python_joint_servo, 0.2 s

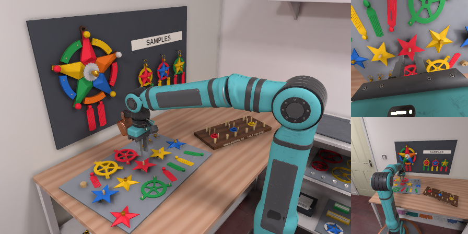R joints 9 -6 112 0 74 3, 576 -79 103, 0 0 -100, 20 98 0, 26. Camera 85 719 708, 36 -82 -44, -92 -39 -1
arm.servo_j([0.152, -0.110, 1.960, 0.001, 1.291, 0.050])
arm.gripper.move(0.026)

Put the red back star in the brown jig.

arm.servo_j([0.152, -0.102, 1.996, 0.003, 1.246, 0.052])
